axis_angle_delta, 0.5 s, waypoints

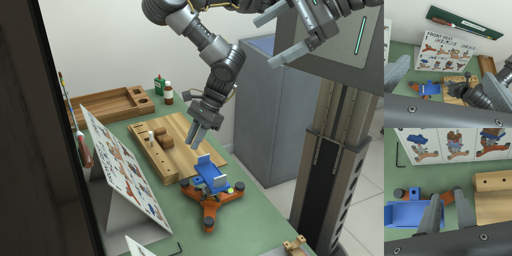R 455 -218 200, 50 -10 -86, -20 -98 0, 22. L 482 29 591, 51 -65 -56, -57 -74 35, 110. Base. Camera 1062 406 843, -58 -59 -56, -71 71 -2

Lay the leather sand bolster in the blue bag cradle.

right position: 0.3 -12.0 -1.6; rotation: 0.01 -0.04 1.00 32.5; gripper: 5.5
left position: 0.0 -0.3 0.0; rotation: 0.98 0.21 0.03 0.2
base: 0.0 0.0 0.0
